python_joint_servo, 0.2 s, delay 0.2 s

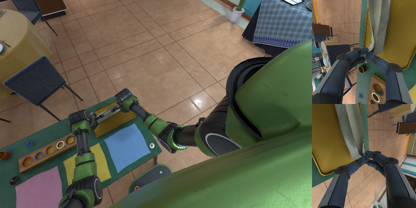R joints -14 13 76 4 -84 10, 641 -82 155, 70 11 -70, 71 -1 71, 0, tips 0 1 144, 12 10 146, -12 14 143. L joints -11 13 77 4 -84 5, 644 107 155, 70 -13 -70, -71 1 -71, 0, tips 0 13 142, 12 2 145, -12 -3 142. Torso joints 817. Base. Head -32 60. Camera 91 -35 1006, 42 -27 -87, -53 -85 0
right.servo_j([-0.246, 0.234, 1.332, 0.067, -1.461, 0.171])
right.gripper.move(0.000)
right.move_thumb(0.000, 0.001, 0.144)
right.move_index(0.012, 0.010, 0.146)
right.move_middle(-0.012, 0.014, 0.143)
left.servo_j([-0.186, 0.223, 1.345, 0.077, -1.467, 0.088])
left.gripper.move(0.000)
left.move_thumb(0.000, 0.013, 0.142)
left.move_index(0.012, 0.002, 0.145)
left.move_middle(-0.012, -0.003, 0.142)
torso.move(0.817)
base.move(0.000, 0.000, 0.000)
head.move(-0.559, 1.047)

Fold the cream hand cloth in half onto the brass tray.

right.servo_j([-0.255, 0.195, 1.320, 0.080, -1.455, 0.179])
right.move_thumb(0.000, 0.021, 0.130)
right.move_index(0.012, -0.010, 0.137)
right.move_middle(-0.012, 0.005, 0.140)
left.servo_j([-0.193, 0.184, 1.334, 0.082, -1.464, 0.095])
left.move_thumb(0.000, -0.004, 0.134)
left.move_index(0.012, 0.019, 0.136)
left.move_middle(-0.012, 0.002, 0.139)
head.move(-0.557, 1.047)
